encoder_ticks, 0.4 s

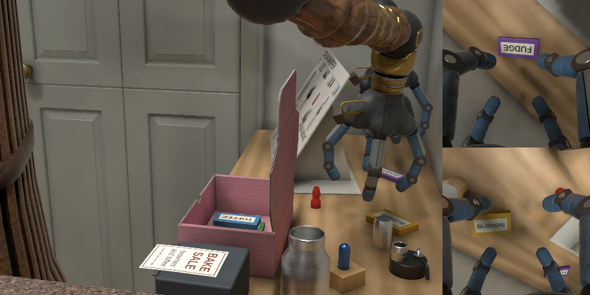R joints 46 53 -100 85 61 -76 -24, 643 -158 93, -6 14 -99, 37 92 10, 104, tips 0 -62 179, 62 0 179, 0 62 178, -62 0 179. L joints 24 55 -83 54 67 -63 7, 818 105 96, 10 -24 -97, -92 35 -18, 83, tips 0 52 179, 52 0 179, 0 -52 179, -52 0 179. Torso joints 575. Base. Camera 188 -1175 494, 15 94 -30, 99 -16 0
2567,2648,912,3019,2740,1182,1780,104,0,-62,179,62,0,179,0,62,178,-62,0,179,2322,2674,1102,2666,2805,1331,2130,83,0,52,179,52,0,179,0,-52,179,-52,0,179,575,0,0,2048

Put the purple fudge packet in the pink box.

2567,2648,913,3019,2740,1182,1780,104,0,-62,179,62,0,179,0,62,178,-62,0,179,2272,2650,1112,2616,2794,1368,2129,76,0,47,178,46,0,178,0,-46,178,-46,0,178,575,0,0,2048
